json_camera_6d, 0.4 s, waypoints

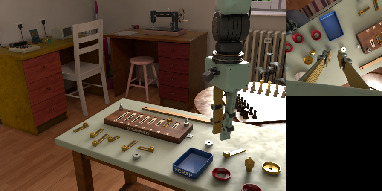R 259 114 963, 3 92 39, -36 -35 86, 32. Base. Camera 1326, -4 -93 -37
{"arm": {"position": [0.259, 0.114, 0.963], "rotation": [-0.934, 0.167, -0.317, -0.357, -0.355, 0.864], "gripper": 0.032}, "base": [0.000, 0.000, 0.000]}

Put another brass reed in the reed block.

{"arm": {"position": [0.277, 0.158, 0.957], "rotation": [-0.899, 0.198, -0.390, -0.436, -0.321, 0.841], "gripper": 0.032}, "base": [0.000, 0.000, 0.000]}
